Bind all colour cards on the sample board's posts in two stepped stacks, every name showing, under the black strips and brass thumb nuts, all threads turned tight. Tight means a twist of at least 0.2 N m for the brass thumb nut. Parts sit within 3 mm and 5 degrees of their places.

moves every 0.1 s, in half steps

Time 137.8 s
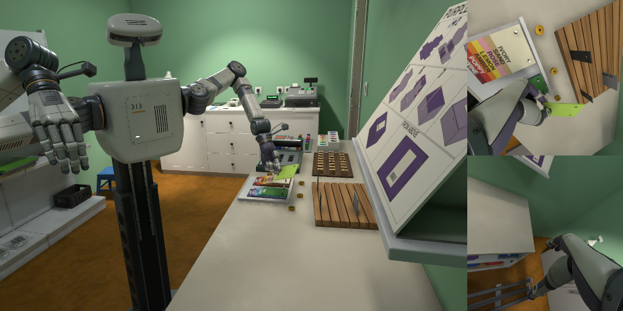C517 R419545397500600500564500423096t515488623i521606624m504606625r487607622l472604602e334542413 L542611544516527405485406471000t515460623i518448625m506455563r490457556l478458551e500518633

L448556540480464542500e455548530
L457552530482470536500e447560535
L465546521484478528500
L478530512492488516500
hold
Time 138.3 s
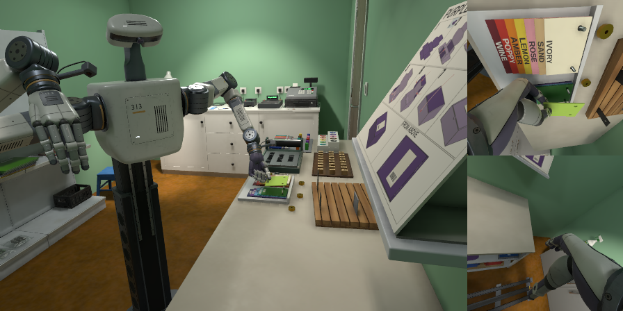C517 R419545397500600500564500423096t515488623i521606624m504606625r487607622l472604602e334542413 L533623551532519407517403485000t515460623i518448625m506455563r490457556l478458551e489531640

L497502501501500503500
L501500498
hold
hold
Lt506483493
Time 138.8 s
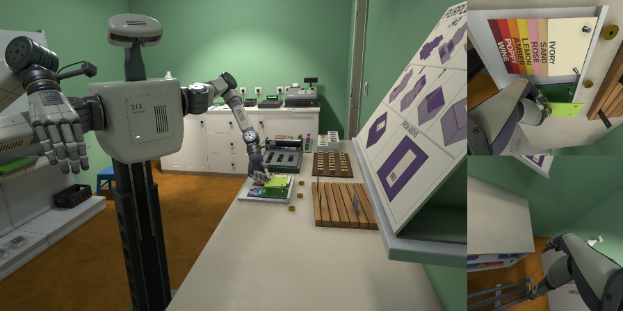C517 R419545397500600500564500423096t515488623i521606624m504606625r487607622l472604602e334542413 L532623551532520407518403485000t515460623i518448625m506455563r490457556l478458551e490531640

L500500500499500502500
L501502498499498509500
L501506498498496518500
L501508498498496522500
L503508499496498521500
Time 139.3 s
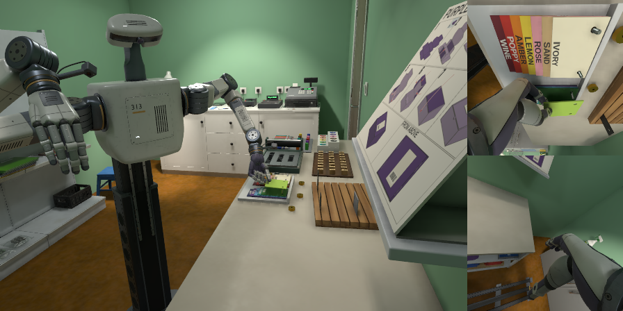C517 R419545397500600500564500423096t515488623i521606624m504606625r487607622l472604602e334542413 L533624551532522408528405487000t516460624i518448625m506455563r490457556l478458551e490532640

L500508500496498521500
L500508500498498518500
L500508500
L501508498
L500508500
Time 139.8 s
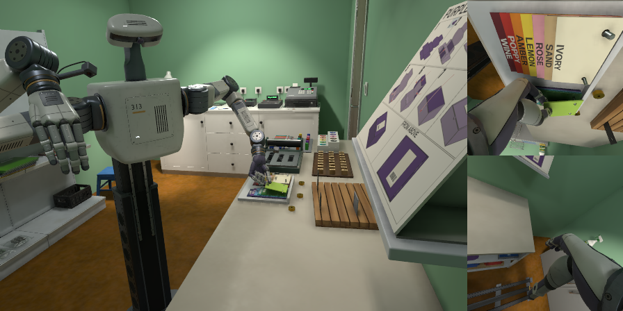C517 R419545397500600500564500423096t515488623i521606624m504606625r487607622l472604602e334542413 L533626551530524408539409489000t516460624i518448625m506455563r490457556l478458551e491535639

L500508500501500503500
L500510500502498511500
L501508498504498517500
L501506498503500514500
hold
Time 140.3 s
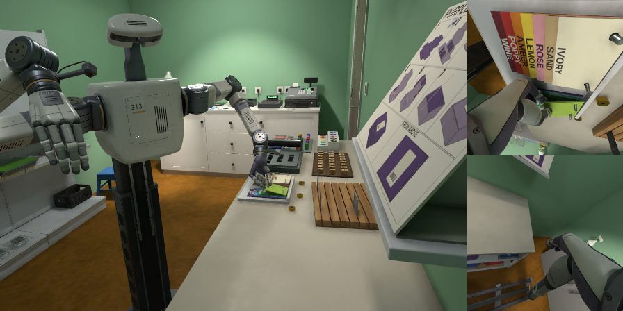C517 R420545397500600500564500423096t515488623i521606624m504606625r487607622l472604602e334542413 L533629550528528408547413487000t516460624i518448625m506455563r490457556l478458551e495535638

hold
hold
hold
L500498500t504488496i501512495
L500496500t501497499i500503499
L500494500t500502500i500499500
